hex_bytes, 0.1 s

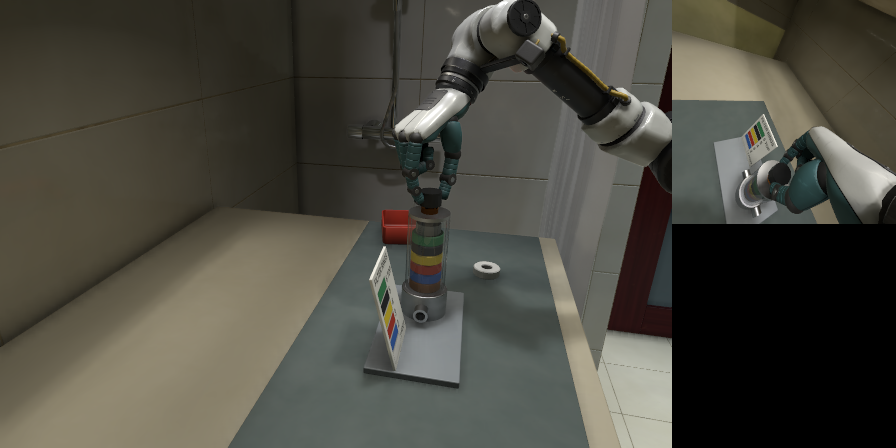R 128 206 641, 6 99 -10, -89 1 -45, 14, tips 16 26 124, 15 66 125, 7 44 64, -9 41 57, -21 41 52. Base. Camera 410, 0 37 93, 100 1 0

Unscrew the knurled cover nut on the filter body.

7FE8058008457FD5BAFFF800800800800800800800800800800800800800800800800800800
